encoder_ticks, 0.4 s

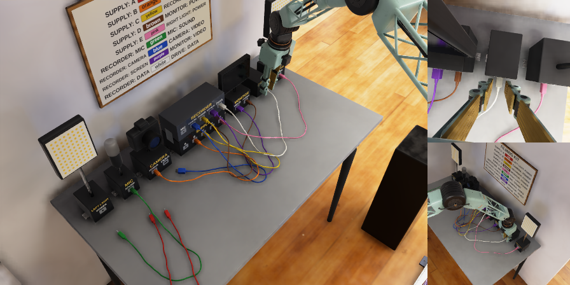R joints 21 65 68 5 37 -25, 1002 -356 56, 17 -1 -99, 0 -100 1, 33. Torso joints 221. Base. Camera 211 726 1168, 49 -46 -74, -72 -69 -4
2288,2790,2825,2106,2473,1764,33,221,0,0,2048

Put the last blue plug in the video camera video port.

2289,2764,2835,2105,2491,1766,33,221,0,0,2048
